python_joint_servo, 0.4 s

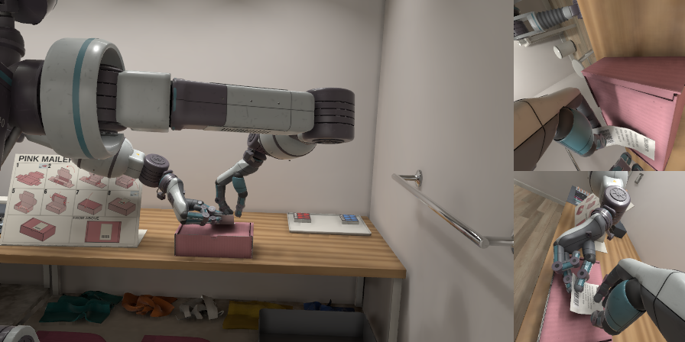R joints 102 80 -93 102 108 -54 -49, 613 -448 920, -5 -9 -99, 47 88 -10, 17, tips 21 39 153, 30 77 155, 6 77 155. L joints 104 4 -108 82 -26 38 -14, 557 -401 916, 8 -97 -22, 88 -3 47, 0, tips 22 -49 153, 25 -66 155, 9 -55 81. Torso joints 476. Base. Camera -953 -530 1329, 98 1 -17, 1 -100 3
right.servo_j([1.784, 1.388, -1.620, 1.783, 1.894, -0.947, -0.848])
right.gripper.move(0.017)
right.move_thumb(0.021, 0.039, 0.153)
right.move_index(0.030, 0.077, 0.155)
right.move_middle(0.006, 0.077, 0.155)
left.servo_j([1.818, 0.064, -1.893, 1.433, -0.456, 0.658, -0.241])
left.gripper.move(0.000)
left.move_thumb(0.022, -0.049, 0.153)
left.move_index(0.025, -0.066, 0.155)
left.move_middle(0.009, -0.055, 0.081)
torso.move(0.476)
base.move(0.000, 0.000, 0.000)

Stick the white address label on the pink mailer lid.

right.servo_j([1.736, 1.363, -1.631, 1.787, 1.864, -0.885, -0.833])
right.move_thumb(0.022, 0.039, 0.153)
right.move_index(0.030, 0.077, 0.154)
left.move_thumb(0.023, -0.054, 0.152)
left.move_index(0.026, -0.062, 0.154)
